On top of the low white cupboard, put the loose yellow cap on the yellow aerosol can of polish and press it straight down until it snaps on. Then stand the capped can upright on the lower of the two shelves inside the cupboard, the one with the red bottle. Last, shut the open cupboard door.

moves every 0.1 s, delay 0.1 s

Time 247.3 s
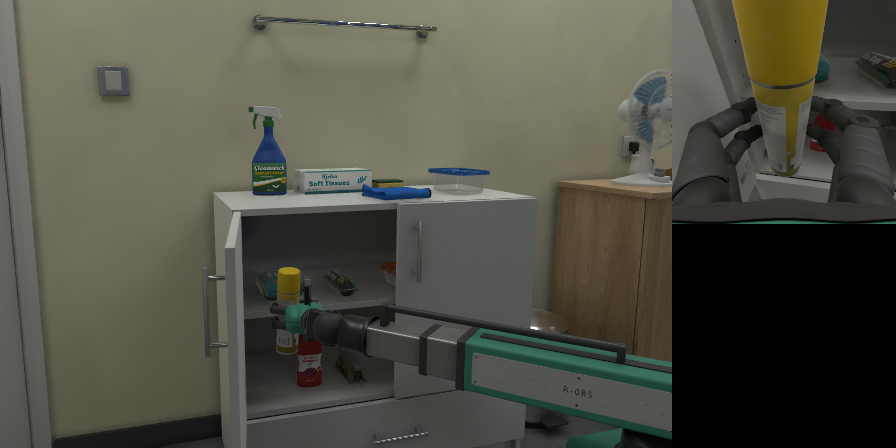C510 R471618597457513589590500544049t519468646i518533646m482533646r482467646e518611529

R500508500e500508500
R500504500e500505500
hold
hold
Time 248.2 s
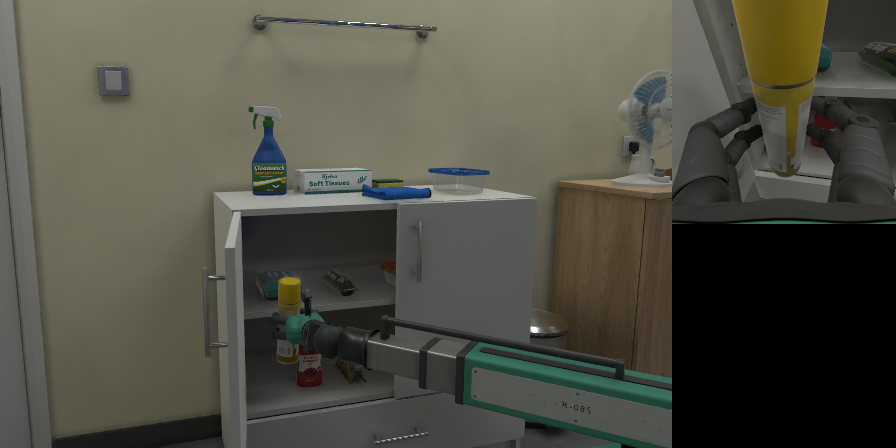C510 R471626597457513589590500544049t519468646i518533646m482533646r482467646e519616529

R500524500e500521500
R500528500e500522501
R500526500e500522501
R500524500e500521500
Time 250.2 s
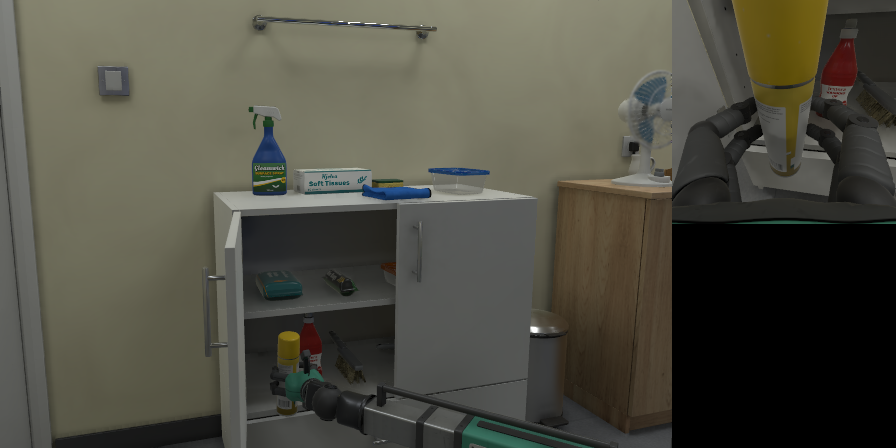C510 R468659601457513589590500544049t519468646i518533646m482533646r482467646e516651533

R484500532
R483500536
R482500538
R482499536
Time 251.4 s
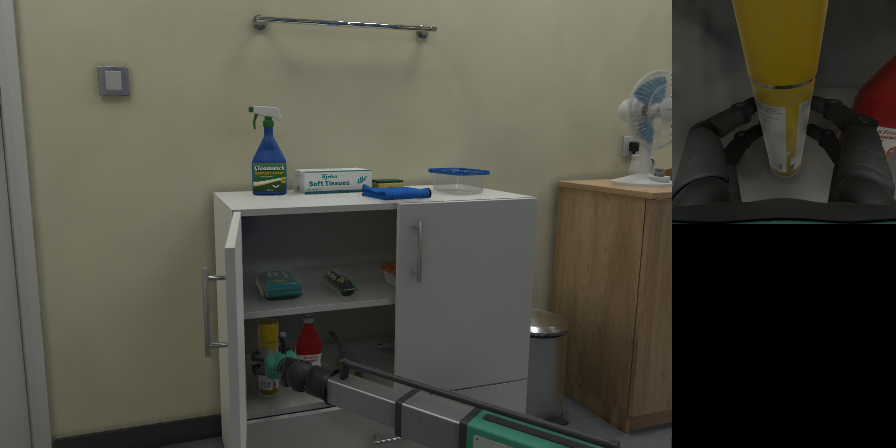C510 R453663634458519589590500543049t519468646i518533646m482533646r482467646e499651564

R499504501
R500502501499500499500
hold
hold
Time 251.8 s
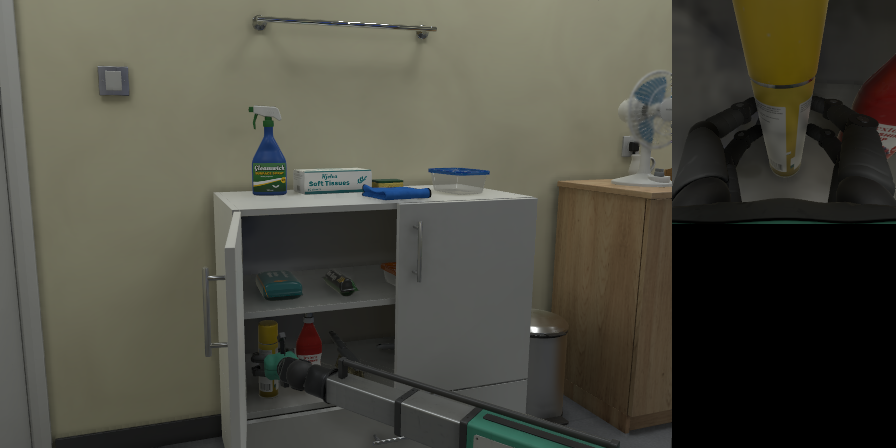C510 R453664635458521588590500543049t519468646i518533646m482533646r482467646e498651565

hold
R500501500t500511497i500483496m500481495r500518495
Rt499500500i500499500m500499500r500501500
Rt500499500i500501500m500501500r500499500
Rt500498500i500502500m500503500r500498500
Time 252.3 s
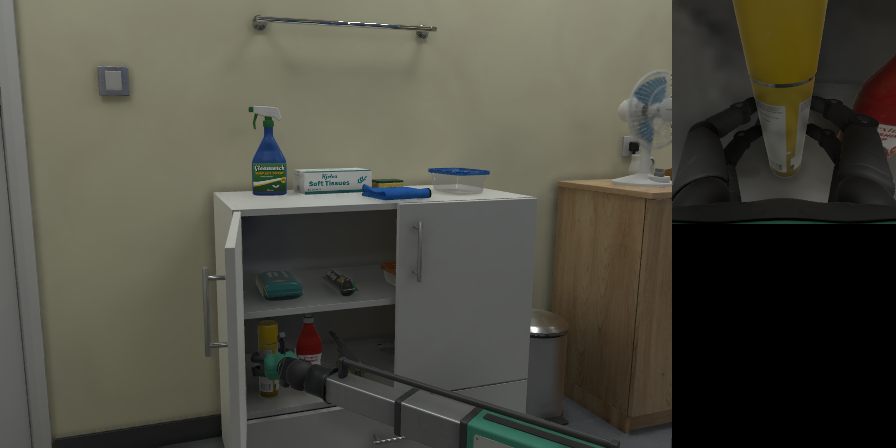C510 R453664635458521588590499543052t519466646i518534646m482534646r482466646e498651565

Rt500497500i500503500m500503500r500497500
Rt500492500i500508500m500508500r500492500
Rt500490500i500511500m500510500r500489500
Ri500509500r500491500
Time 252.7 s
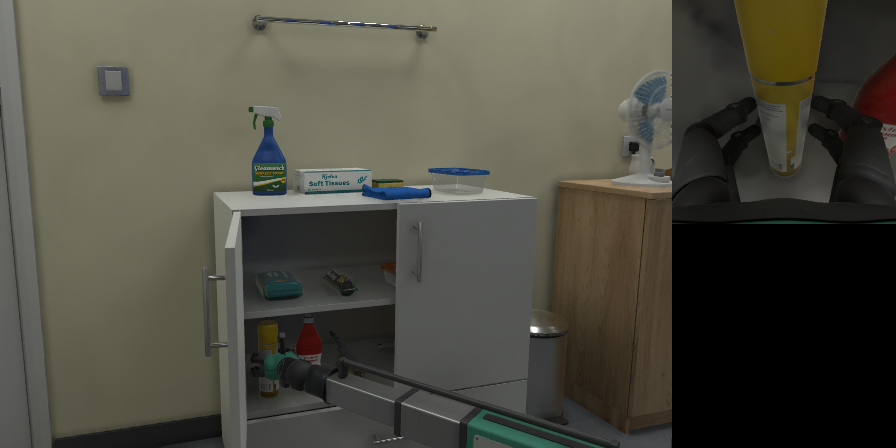C510 R453664635458521588590500543070t519457646i518543646m482543646r482457646e498651565

Ri500505500
hold
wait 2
R501500497
R503500493
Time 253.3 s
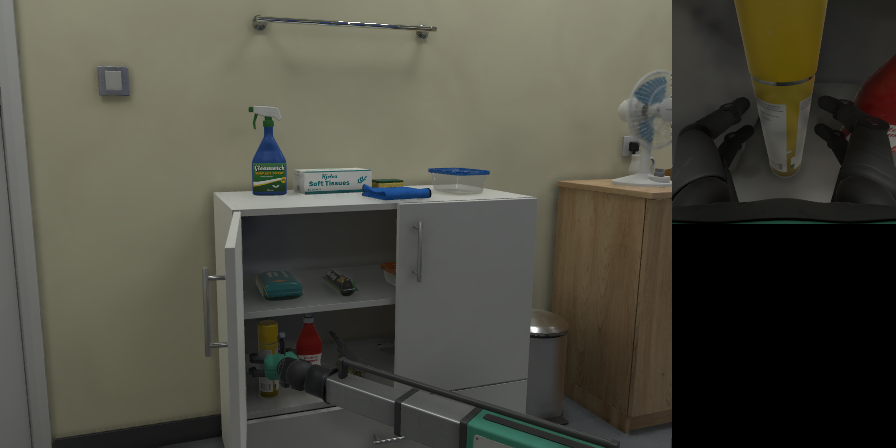C510 R453664634458521588590500543075t519455646i518546646m482546646r482454646e499651564

R507500486
R511500477
R514500469
R517500464
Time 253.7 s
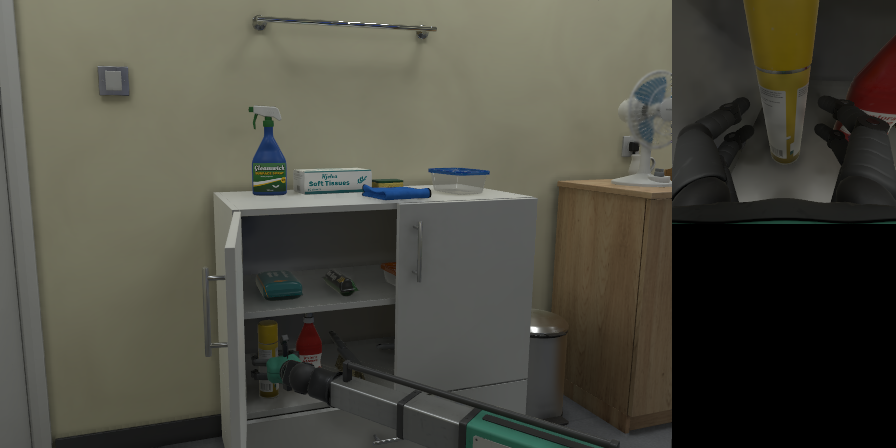C510 R456664626458521588590500543075t519455646i518546646m482546646r482454646e503651555

R518500462500500501500
R518500460
R518500463
R516500468
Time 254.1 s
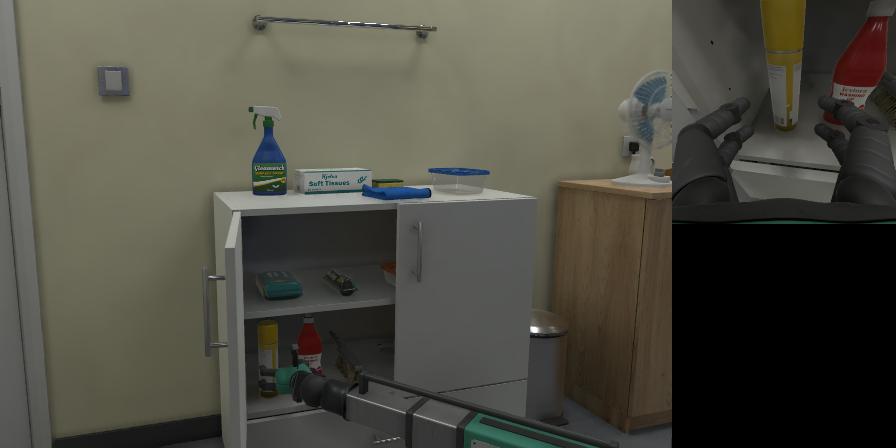C510 R465664609457521588590500544075t519455646i518546646m482546646r482454646e513651539

R512500475
R508500483
R504501491
R502501497
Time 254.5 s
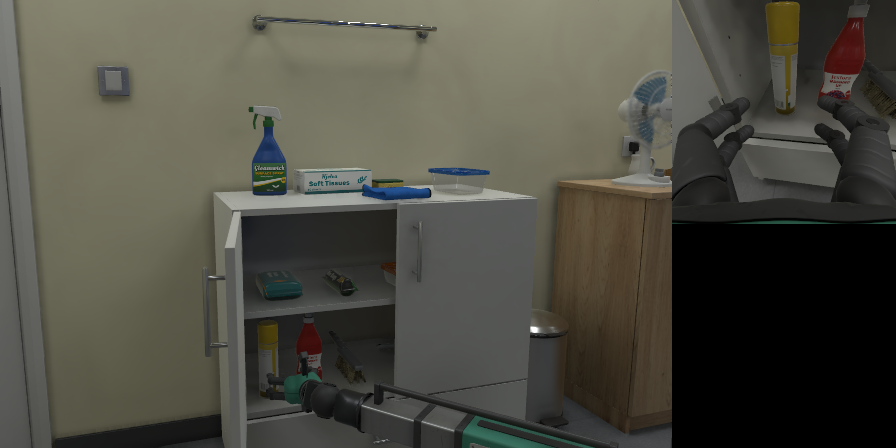C510 R469664600457521588590500544075t519454646i518546646m482546646r482454646e517651532

hold
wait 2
R500499500
R500496500e500497500
R500492500e500492500
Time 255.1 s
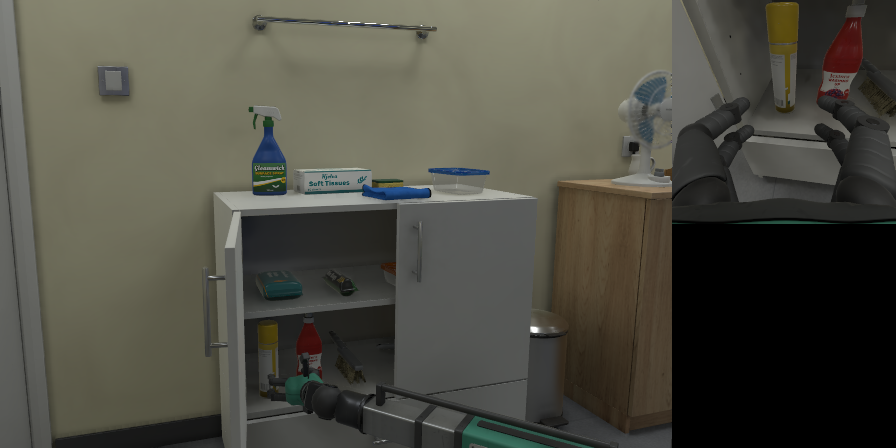C510 R470664599457521588590500544075t519454646i518546646m482546646r482454646e517651532

R500487500e500487500
R500483500e500483500
R500479500e500480500
R500476500e500479500
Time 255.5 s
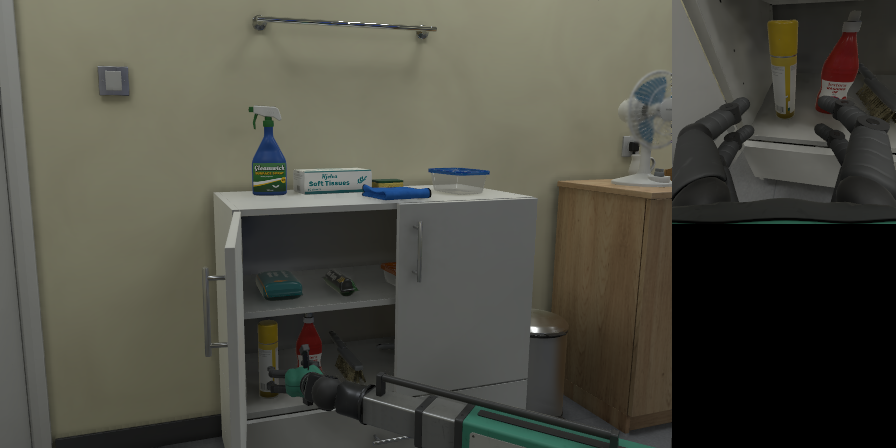C510 R470656599457521588590500544075t519454646i518546646m482546646r482454646e517644532

R500473500e500478499
R500473500e500479499
R500474500e500479500
R500475500e500479500
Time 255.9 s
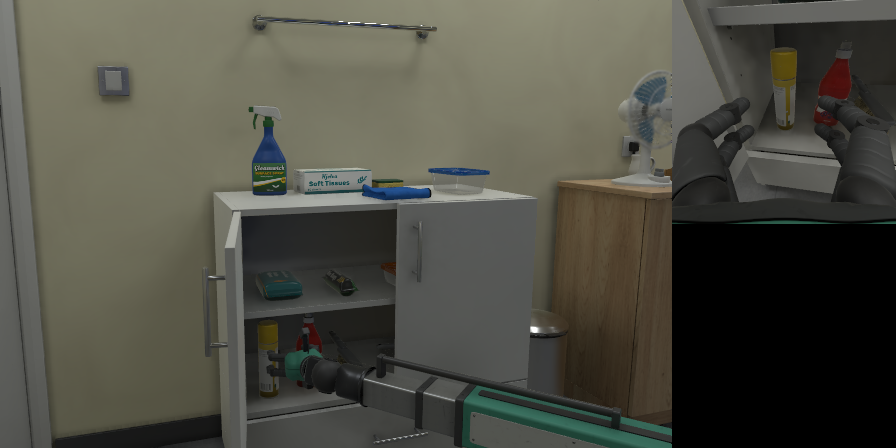C510 R470645599457519588590500544075t519454646i518546646m482546646r482454646e517633532

R500476500e500479500
R500476500e500479500
R500476501e500479500
R500476501e500479500
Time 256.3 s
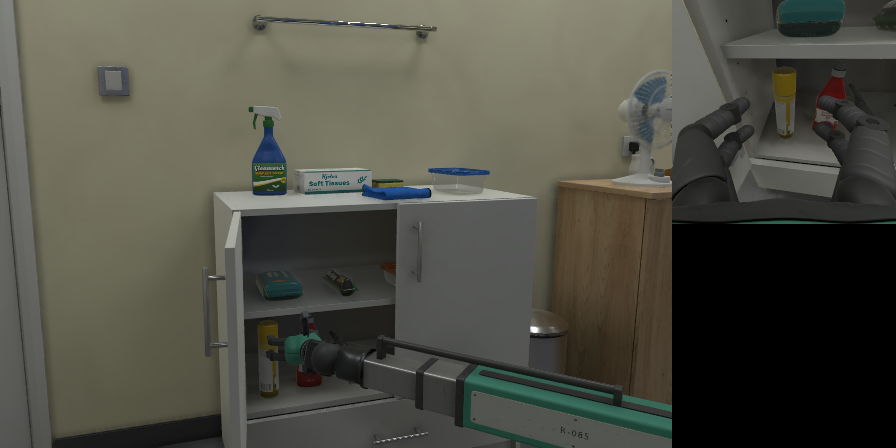C510 R470635599457519588590500543075t519454646i518546646m482546646r482454646e517623532

R500476500e500479500
R500476500e500479499
R500476500e500479499
R500476500e500479499
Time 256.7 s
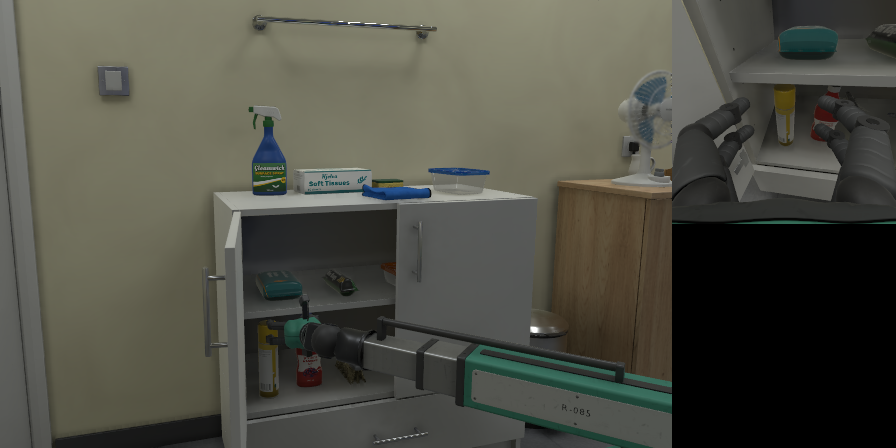C510 R470625599457519588590500543075t519454646i518546646m482546646r482454646e517613532

R500474500e500479499
R500475500e500479499
R500476500e500479499
R500476500e500479499
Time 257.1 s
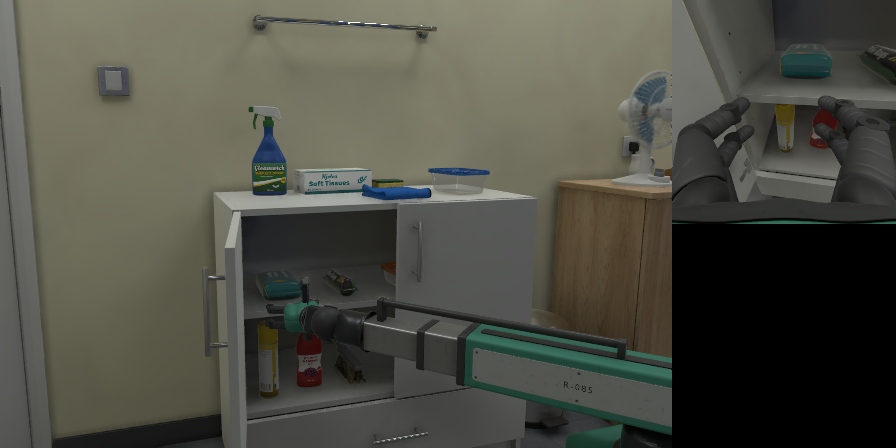C510 R470614599457519588590500543075t519454646i518546646m482546646r482454646e517603532

R500475500e500479499
R500476500e500479499
R500476500e500479499
R501476500e500479500
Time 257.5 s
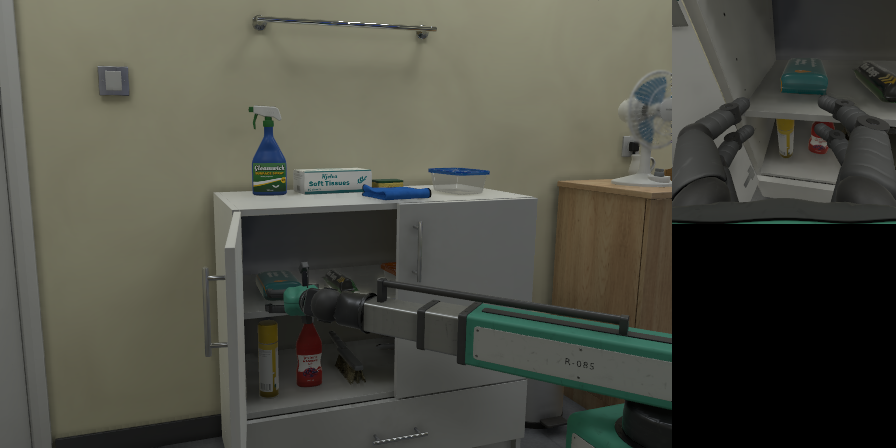C510 R470605599457519588590500543075t519454646i518546646m482546646r482454646e517593532

R501476500e500479500
R500477500e499479500
R499479500e499479500
R500483500e499481500
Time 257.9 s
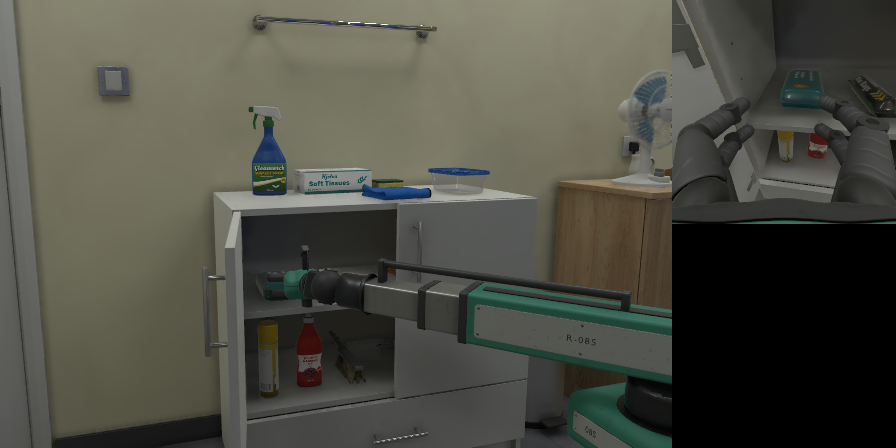C510 R470596599457520588590500543075t519454646i518546646m482546646r482454646e517583532

R500488500e500487500
R500494500e500494500
hold
hold
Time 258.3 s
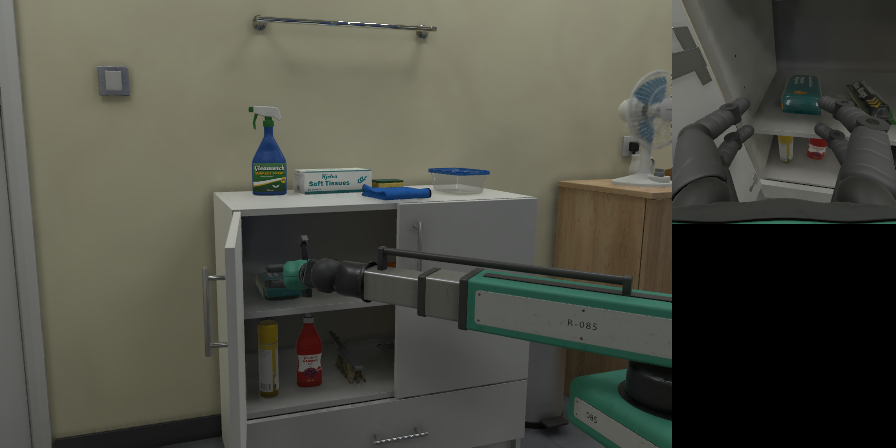C510 R470593599457521588590500543075t519454646i518546646m482546646r482454646e517580532

hold
R500498500
R500495500
R500491500e499492500
R500487500e499488500
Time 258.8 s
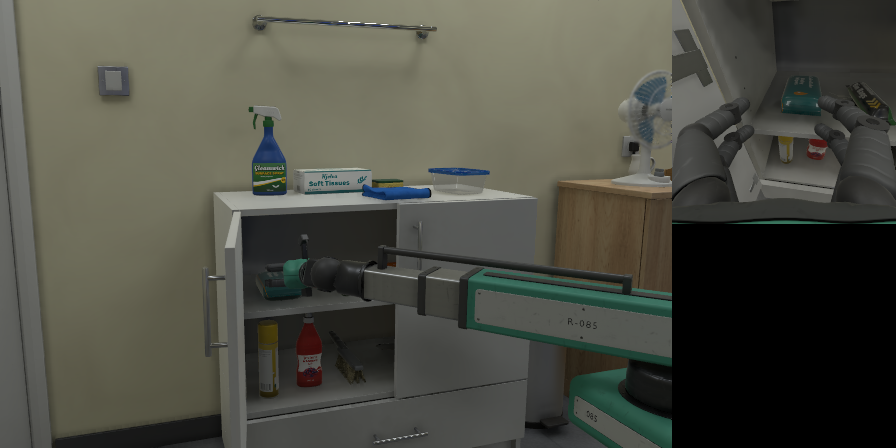C510 R470591599457521588590500544075t519454646i518546646m482546646r482454646e517578532

R500483500e499483500
R500479500e500480500
R500476500e500479500
R500473500e500478499
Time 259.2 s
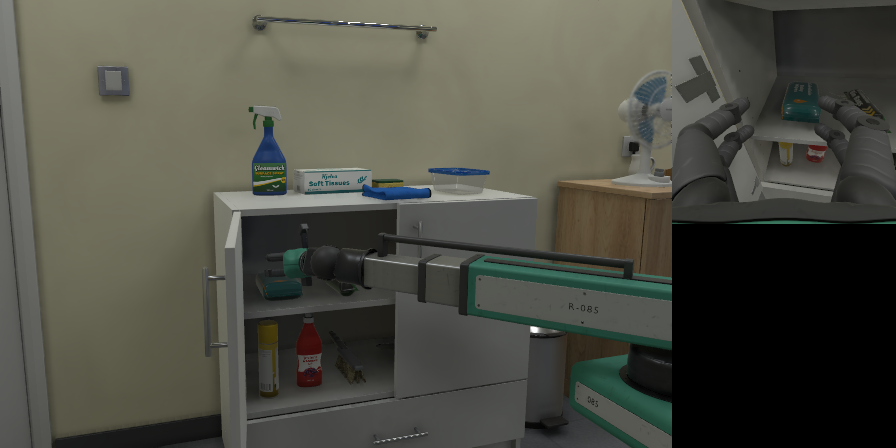C510 R470583599457521588590500543075t519454646i518546646m482546646r482454646e517569532

R500472500e500478499
R500474500e500479499
R500476500e500479500
R500475500e500479500
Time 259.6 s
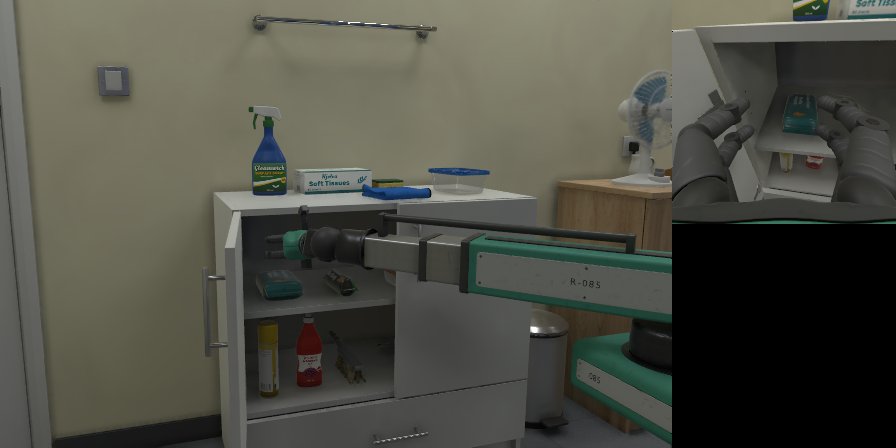C510 R470572599457519588590500544075t519454646i518546646m482546646r482454646e517559532

R500475500e500479500
R500476500e500479500
R500476500e500479500
R500476500e500479500
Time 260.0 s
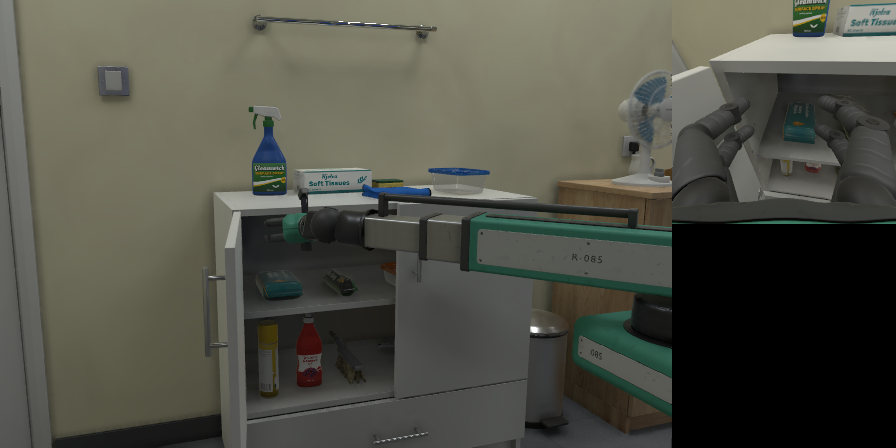C510 R470562599457519588590500544075t519454646i518546646m482546646r482454646e517549532

R500476500e500479500
R500475500e500479500
R500475500e500479500
R500476500e500479500
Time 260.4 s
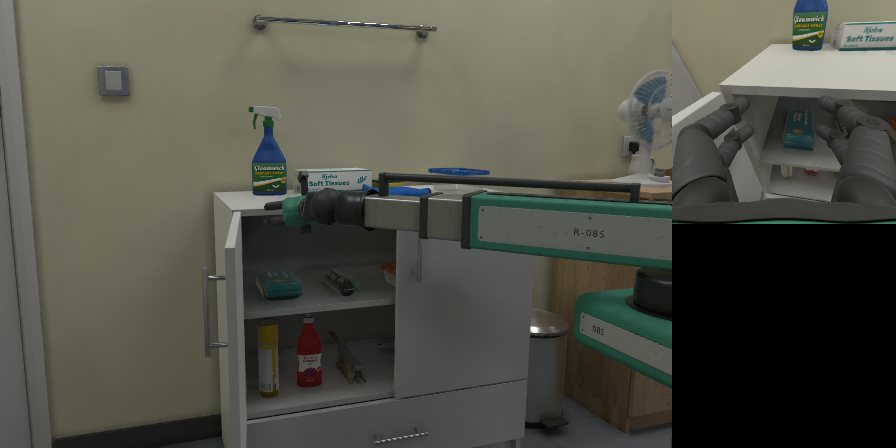C510 R470552599457519588590500544075t519454646i518546646m482546646r482454646e517539532

R500477500e500479500
R500475500e500479500
R500474500e500479500
R500476500e500479500
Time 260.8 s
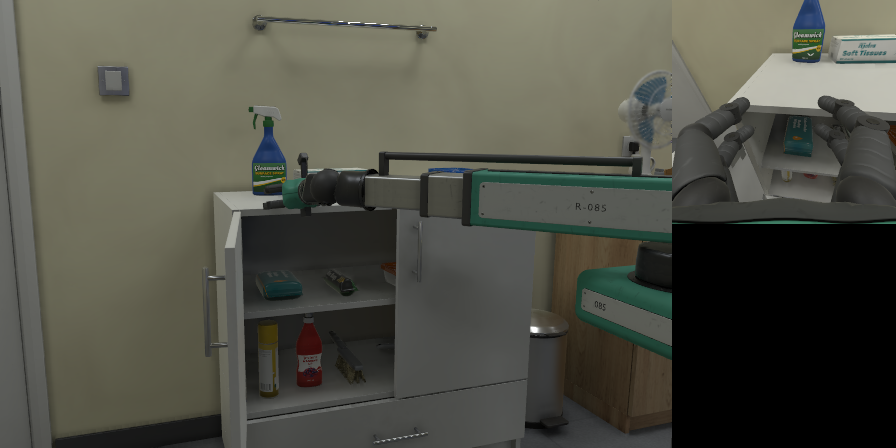C510 R470542599457519588590500544075t519454646i518546646m482546646r482454646e517529532

R500476500e500479500
R500477500e500479500
R500476500e500479500
R500475500e500479500
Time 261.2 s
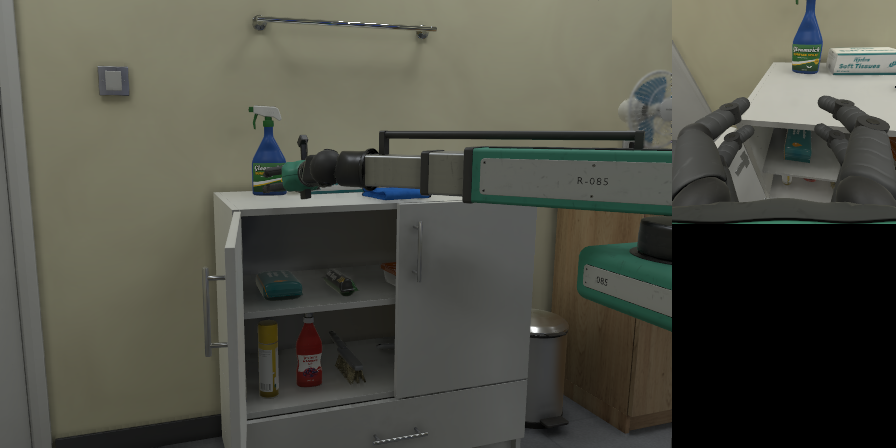C510 R470532599457519588590500544075t519454646i518546646m482546646r482454646e517519532

R500476500e500479500
R500480500e499479500
R500484500e499481501
R500489500e500487500
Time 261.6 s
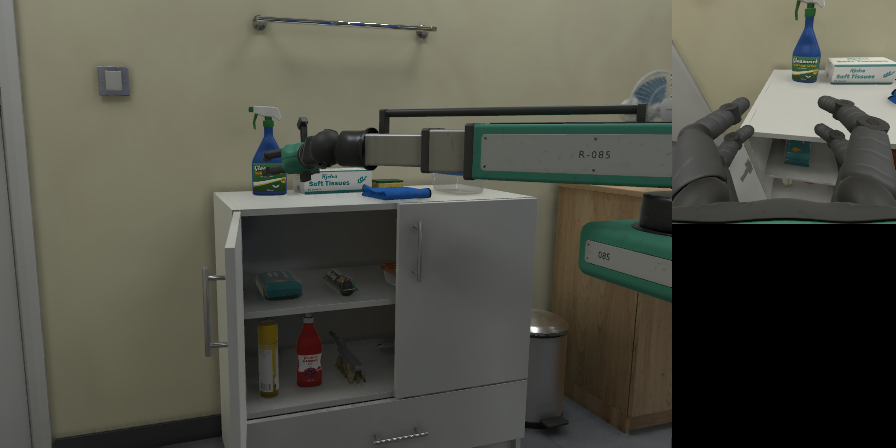C510 R470523599457520588590500543075t519454646i518546646m482546646r482454646e517509532

R500494500e500494500
hold
hold
R497504497499500499500t500503500i500497500m500497500r500503500
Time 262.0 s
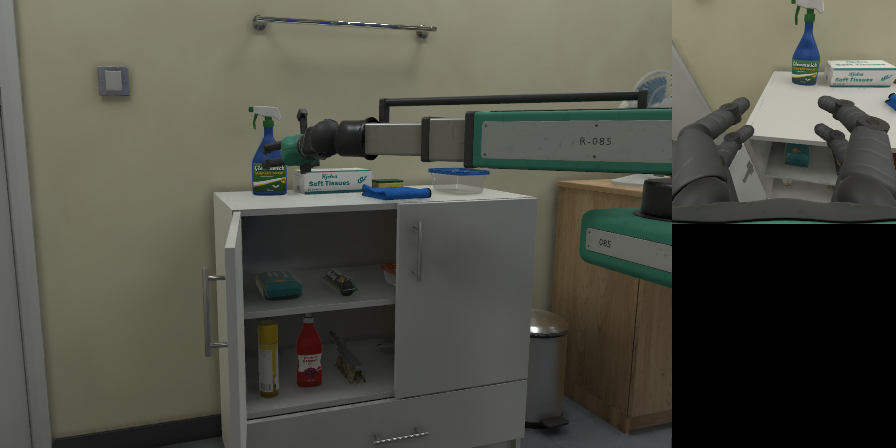C510 R470521599457521588590500543075t519454646i518546646m482546646r482454646e517508532

R490505493498499499500t500506500i500495500m500494500r500506500
R480510485496497498500i500495500
R474514478494496497500t500505500i500495500m500495500r500505500
R468516471493495496500t500505500i500495500m500495500r500505500
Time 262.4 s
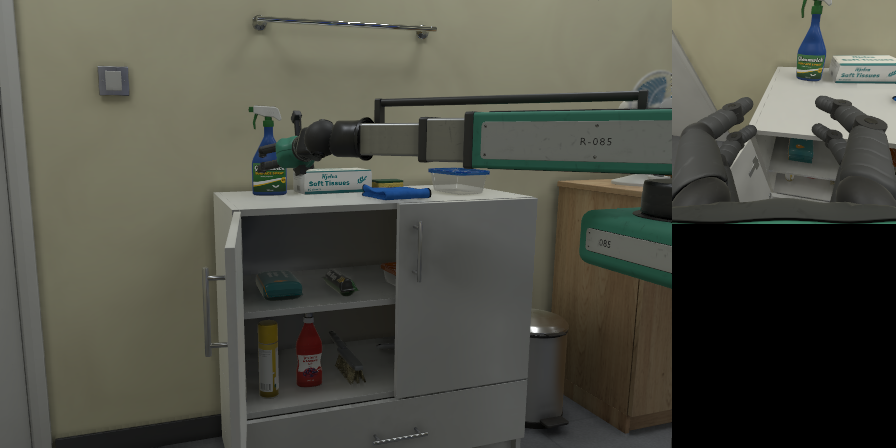C510 R464524594456526586589500546066t519460646i518542646m482541646r482459646e511508528

R465519467492494495500t500505500i500495500m500495500r500505500
R463520462491493495500t500505500i500495500m500495500r500505500
R464520460491493495500t500504500i500495500m500495500r500505500
R468519461492494494500t500504500i500495500m500495500r500505500
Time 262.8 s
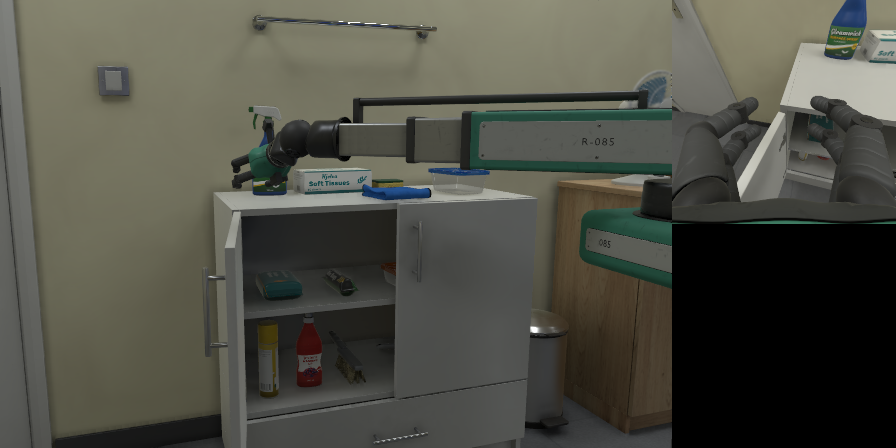C510 R448532579451540577584500554055t519466646i518536646m482536646r482464646e499508519

R469519460492494494500t500504500i500495500r500504500
R469520456491493494500t500504500i500495500m500496500r500505500
R470519454491493494500t500504500i500495500m500496500r500504500
R473518455492494494500t500504500i500495500m500496500r500504500
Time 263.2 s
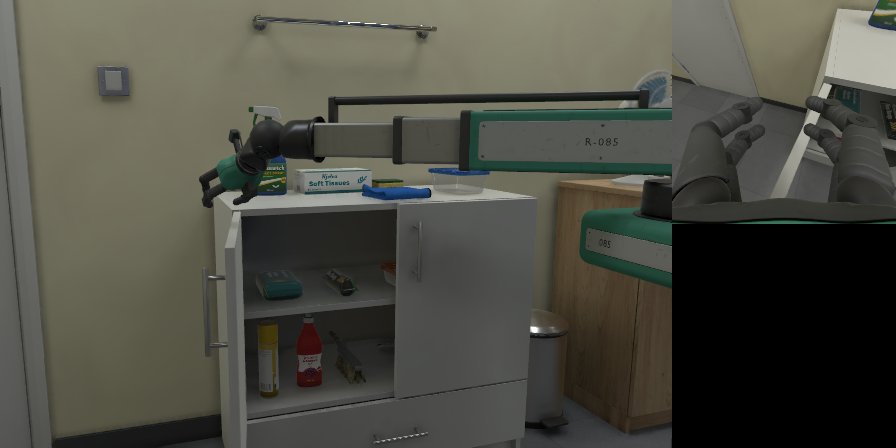C510 R434541559448554566579500562044t519470646i518531646m482531646r482469646e488508509

R475517454492494494500t500504500i500495500m500496500r500504500
R477518454492494493500t500504500i500495500m500496500r500504500
R480519455491494492500t500504500i500495500m500496500r500504500
R486522462489495490500t500504500i500495500m500496500r500504500
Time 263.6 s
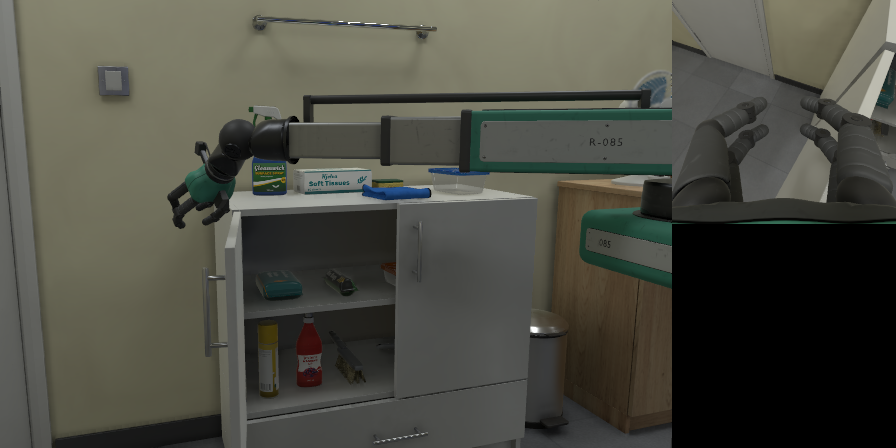C510 R423549539449567555573500568034t519475646i518525646m482526646r482474646e477508497

R493525471487497488500t500504500i500495500m500496500r500504500
R500527482485498485500t500504500i500495500m500496500r500504500
R506527487483499483500t500504500i500495500m500496500r500504500
R509524489482500483500t500504500i500495500m500496500r500504500
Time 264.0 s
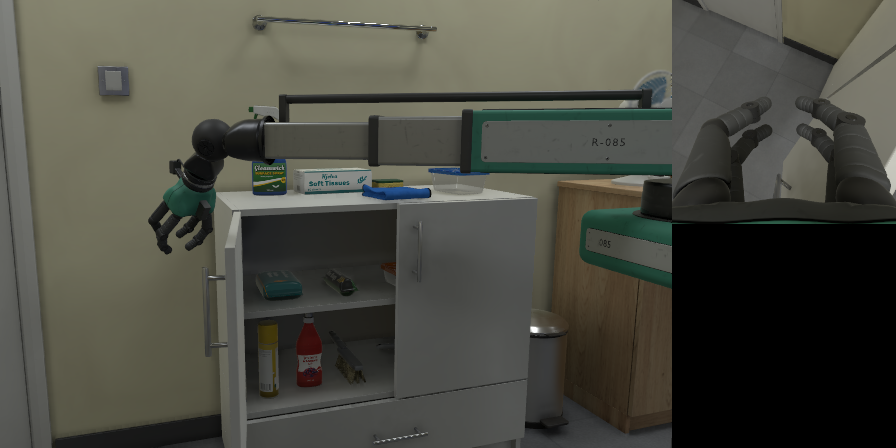C510 R422560526463585537570499572023t519480646i518519646m482522646r482478646e468508499

R512520491483500483500t500504500i500495500m500496500r500504500
R514514492485500485500t500504500i500495500m500496500r500504500
R514508493488500488500t500504500i500495500m500496500r500504500
R512504497493500492500t500504500i500495500m500496500r500504500
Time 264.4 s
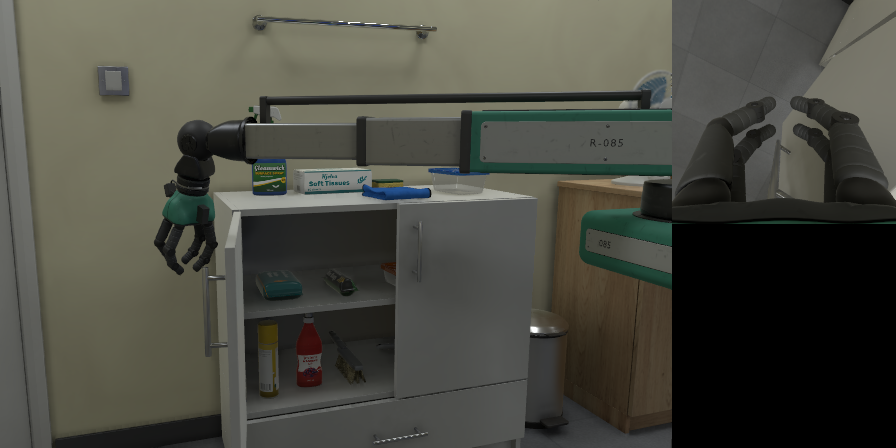C510 R428568521484598515570500572013t519485646i518514647m482517646r482483646e461508506

R508502499496500496500t500504500i500495500m500496500r500504500
Rt500504500i500495500m500496500r500504500
Rt500504500i500495500m500496500r500504500
Rt500504501i500495500m500496501r500504501
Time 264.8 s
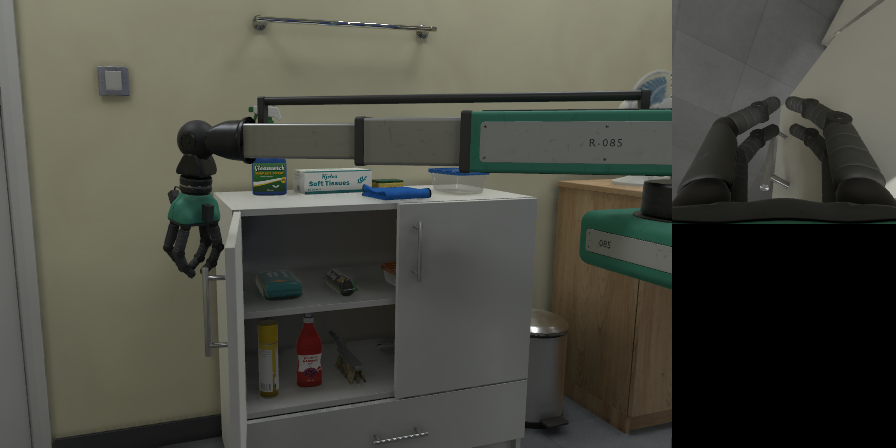C510 R431569521490599509570500572002t519490646i518508647m482513646r482487646e461508508

Rt500504501m500496501r500504501
Rt499504500m500496500r500505500
R502500501m500494500r500506500
R506500501t500504498i500494497m500496498r500504498
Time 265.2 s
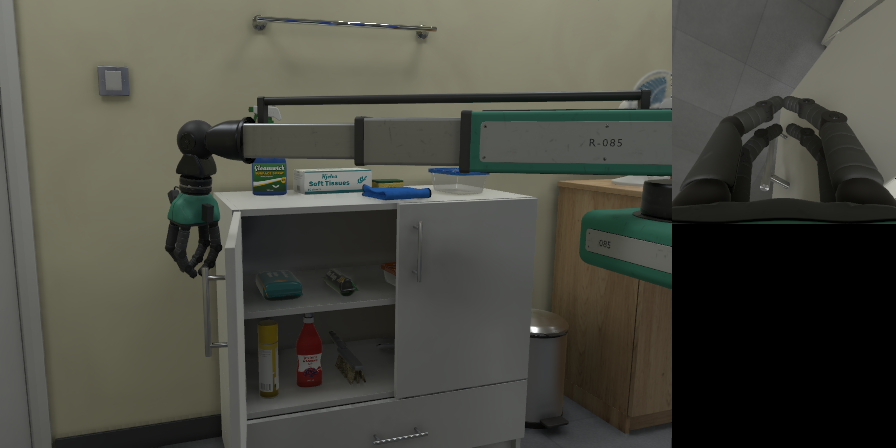C510 R431569521490599510570500572000t519493647i518507648m482508647r482492647e461508508

R512500501t500505498i500492497m500495498r500505498
R519500502500501500500t500506498m500495497r500505497
R526500502500502500500
R531500503500503500500
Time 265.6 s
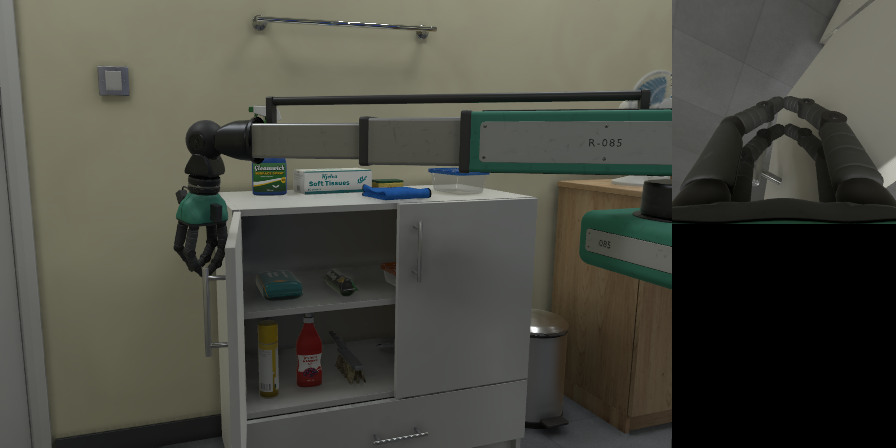C510 R437569522490599510570500571000t518494647i518506647m482506646r482494646e469508508

R535500505500503500500t500504498i500493497
R538500508500504500500
R541500510500504500500
R542500512500505500500
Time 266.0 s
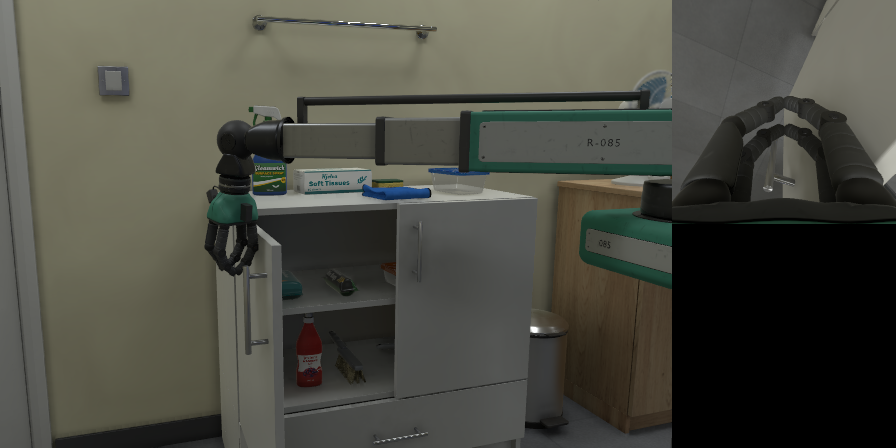C510 R453569524490599510574501567000t518494647i518506648m482506646r482494646e485508510

R542500515500506500500i500494497
R542499518501506500500t500504498m500496499r500504499
R543500521501506499500
R540500523501507500500t500503498m500497498r500504498
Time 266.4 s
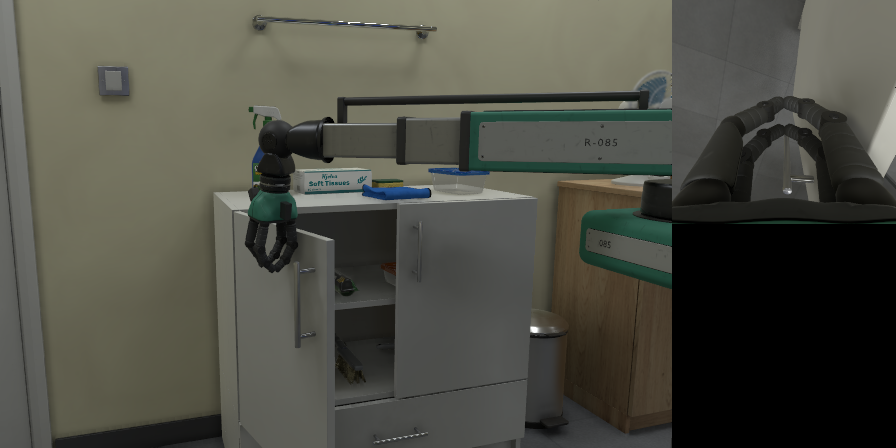C510 R472569531491599511580500560000t518494647i518506647m482506646r482494646e503508516

R536500524501507501500r500504498
R536499526502507501500i500495497
R535498530504508502500
R534497533506508502500m500496499
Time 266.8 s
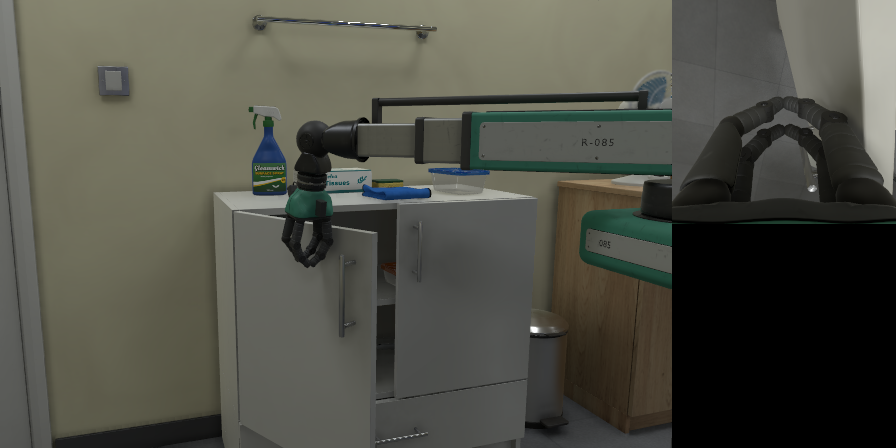C510 R489569543491599514586501551000t518494647i518506647m482507646r482494646e518508523

R532497533506507502500t500503498
R528497534506507503500i500495498
R525496538507507503500
R521495539507507503500
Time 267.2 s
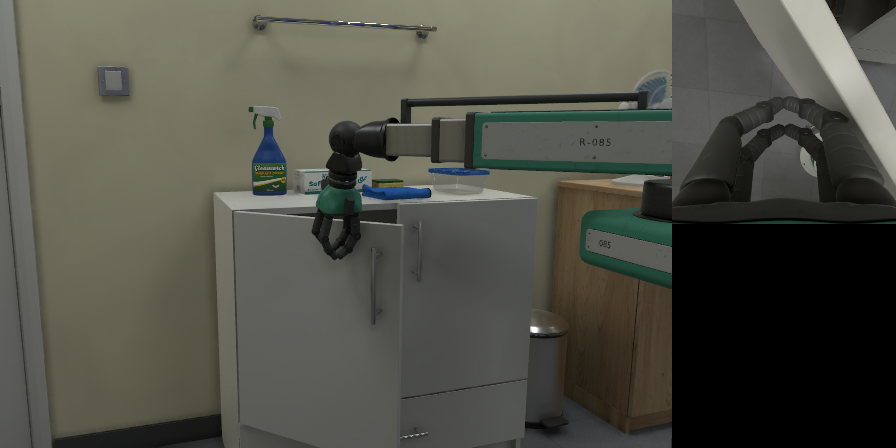C510 R502567558488596524591501541000t518494646i518506646m482507646r482494646e531508530

R521495540507507502500
R518495539506506502500i500496498
R514495538506505502500
R512496537506505501500r500503498
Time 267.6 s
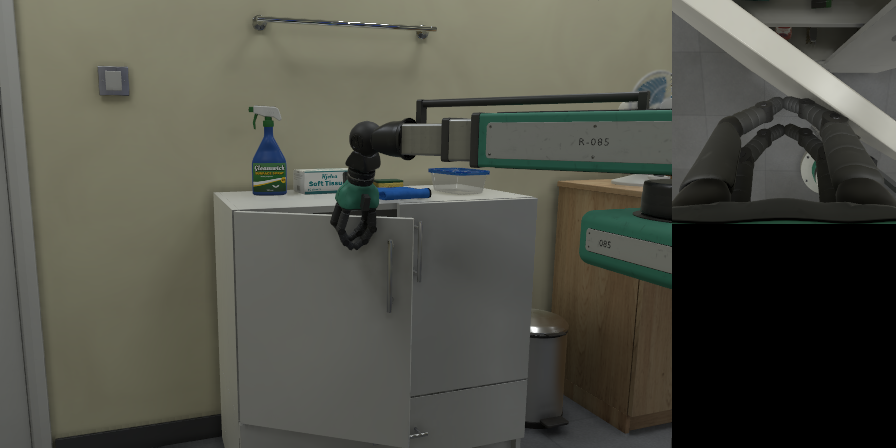C510 R510565576488593534595501532000t518493646i518506646m482507646r482494646e538508540

R510496537506505501500
R507495537506504501500t500502498
R505495534505503501500t500502499
R504496531504503501500
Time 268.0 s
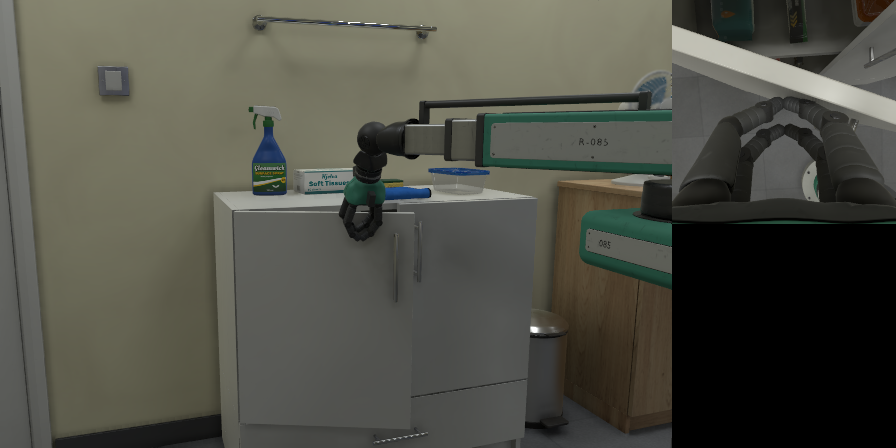C510 R514563593489590543597500526000t518493646i518506646m482506646r482493646e540508550

R502497529503502501500
R499496528503501501500
R499498525
R499498524502500500500
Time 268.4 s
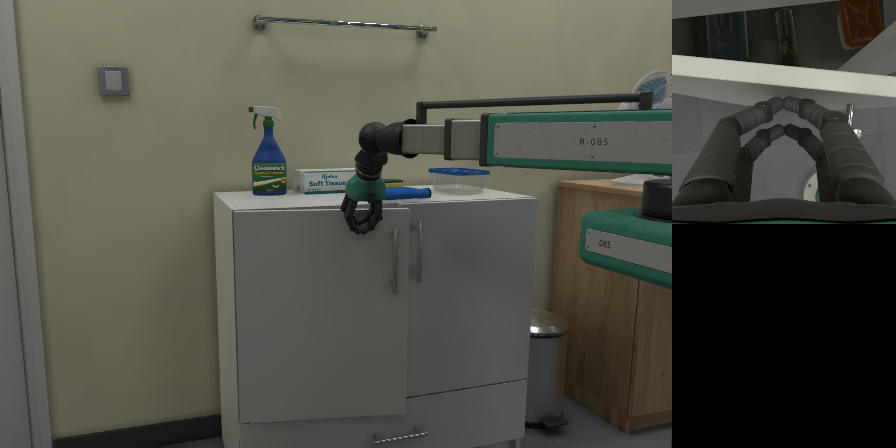C510 R515562606488587547597500523000t518493646i518506646m482506646r482493646e539508560

R500499521
R499499518501498500500
R499499515501497500500
R498500511500496500500
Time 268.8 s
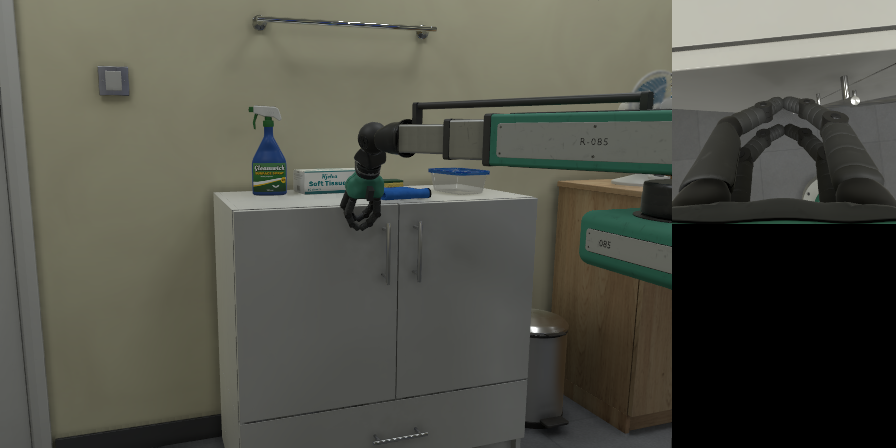C510 R515561615487587548597500525000t518493646i518506646m482506646r482493646e539508567

R498500509500496500500
R499500508500497500500
R499500505500498500500
R500500503
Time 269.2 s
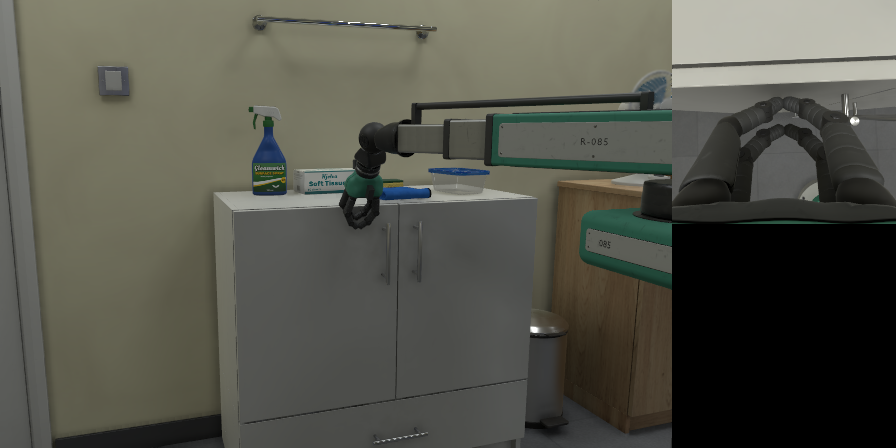C510 R514561619485587548595500530000t518493646i518506646m482506646r482493646e539508571

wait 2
R500500500
hold
Rt500502499i500497499m500497499r500503499
R501500496t500493500i500506500m500506500r500495500
R501498492501500501500t500477502i500523502m500521502r500479502
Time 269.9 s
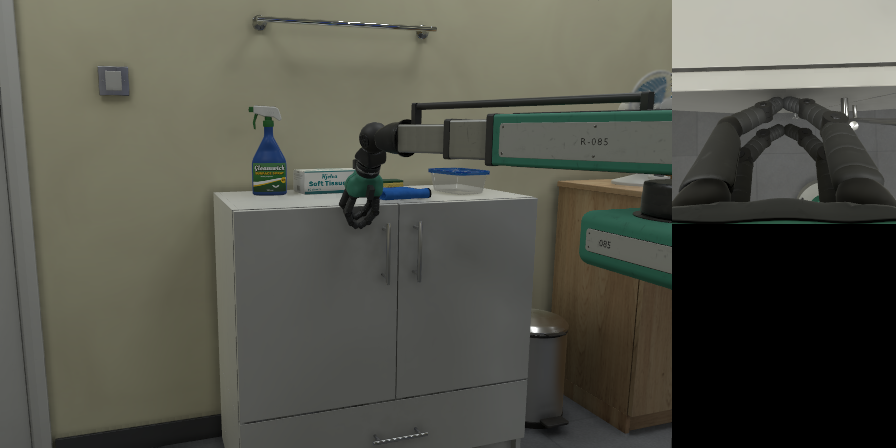C510 R514561619485587548595500531000t518493646i518506646m482507646r482493646e539508570

R503496487503500501500t500471501i500534501m500531501r500470501
R505495482504500501500t500474499m500527500r500473500
R507494478505500501500t500486499i500517499m500516499
R507493474505500502500i500506499
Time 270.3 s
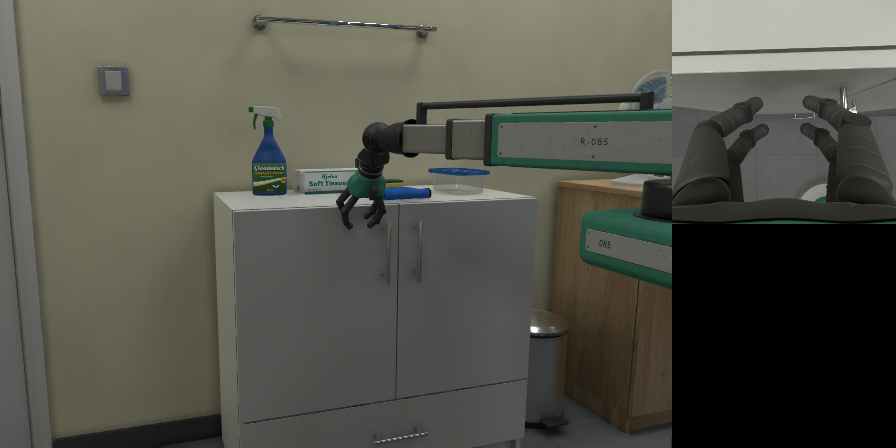C510 R516560613483584552595500531058t518463647i518536648m482535647r482466647e543508560

R509493472505500502500t500499500
R509493474505500502500
R509495477504500501500t500501500i500499500
R507496481503500501500
